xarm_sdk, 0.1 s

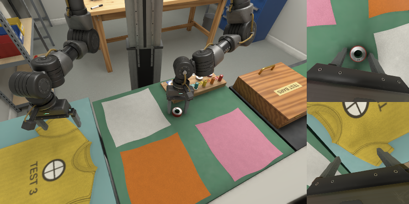R 409 -356 879, 0 0 -100, 0 -100 0, 110. L 342 110 817, 26 -3 -96, -11 -99 0, 64. Base. Camera 772 -69 1406, -64 10 -76, 12 99 2
right.set_servo_cartesian([408.9, -355.9, 878.6, 180.0, 0.0, 0.0])
right.set_gripper_position(850)
left.set_servo_cartesian([341.8, 110.5, 817.1, 179.9, -15.3, -6.5])
left.set_gripper_position(495)
base.move(0.0, 0.0, 0.0)

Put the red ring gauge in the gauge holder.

right.set_servo_cartesian([408.7, -356.0, 878.7, 180.0, 0.0, 0.0])
left.set_servo_cartesian([341.0, 110.0, 818.0, 179.9, -15.3, -6.5])
left.set_gripper_position(449)
base.move(-0.1, 0.1, 0.0)
